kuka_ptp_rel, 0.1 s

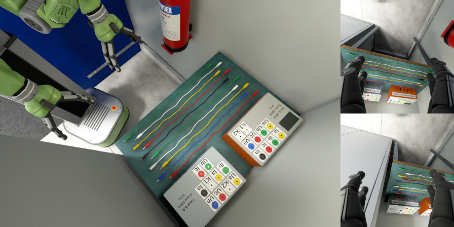R joints -24 -32 78 76 40 -134 -13, 465 -69 225, 31 -4 -95, 12 99 0, 126, tips 18 -74 147, 18 74 147, -18 74 147, -18 -74 147. L joints 7 -18 59 88 61 -143 -45, 502 230 223, 30 -4 -95, 12 99 0, 126, tips 18 74 147, 18 -74 147, -18 -74 147, -18 74 147. Torso joints 802. Base. Camera 860 -60 746, -18 25 -95, 90 42 -6

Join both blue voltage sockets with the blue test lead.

R: PTP_REL {A1 0.00, A2 0.16, A3 -0.05, A4 -0.15, A5 -0.01, A6 0.02, A7 -0.01}
L: PTP_REL {A1 0.03, A2 0.14, A3 -0.09, A4 -0.11, A5 -0.02, A6 0.06, A7 -0.07}
SET_base({forward 0.9, left 0.9, turn_left -0.09})
